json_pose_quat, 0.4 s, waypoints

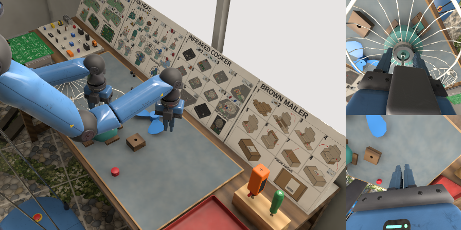R 573 -254 168, 0 0 -100, 65 -76 0, 10. L 434 0 132, 0 0 -100, -59 81 0, 57. Base. Camera -18 -973 1131, 46 55 -70, 78 -62 3
{"right": {"position": [0.573, -0.254, 0.168], "rotation": [0.002, -0.937, -0.349, -0.001], "gripper": 0.010}, "left": {"position": [0.434, 0.000, 0.132], "rotation": [0.002, 0.312, -0.950, 0.001], "gripper": 0.057}, "base": [0.000, 0.000, 0.000]}

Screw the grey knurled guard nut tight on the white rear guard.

{"left": {"position": [0.433, 0.000, 0.132], "rotation": [0.003, 0.713, -0.702, 0.001]}}
